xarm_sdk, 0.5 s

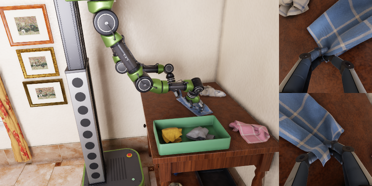R 644 -117 792, 49 10 -87, 71 -62 33, 0, tips 0 0 140, 12 3 144, -12 7 146. L 586 116 792, 49 11 -87, -39 -86 -33, 0, tips 0 3 144, 12 -2 147, -12 -1 146. Base. Camera 90 -1291 1542, 12 89 -43, 99 -15 -5
right.set_servo_cartesian([644.4, -116.7, 792.5, 159.2, -22.1, 57.3])
right.set_gripper_position(0)
right.move_thumb(0.0, -0.2, 140.2)
right.move_index(11.5, 3.0, 144.0)
right.move_middle(-11.5, 7.2, 146.0)
left.set_servo_cartesian([585.9, 116.3, 792.3, -159.3, -22.0, -32.5])
left.set_gripper_position(0)
left.move_thumb(0.0, 2.8, 144.4)
left.move_index(11.5, -2.0, 146.6)
left.move_middle(-11.5, -0.7, 145.9)
base.move(0.0, 0.0, 0.0)

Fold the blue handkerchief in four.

right.set_servo_cartesian([653.3, -114.1, 807.2, 159.3, -22.1, 56.5])
right.set_gripper_position(4)
right.move_thumb(0.0, 18.7, 127.1)
right.move_index(11.5, -14.7, 134.0)
right.move_middle(-11.5, -14.9, 133.7)
left.set_servo_cartesian([592.1, 117.1, 801.9, -159.4, -21.9, -33.2])
left.move_thumb(0.0, -26.2, 123.9)
left.move_index(11.5, 22.9, 131.3)
left.move_middle(-11.5, 22.4, 131.2)
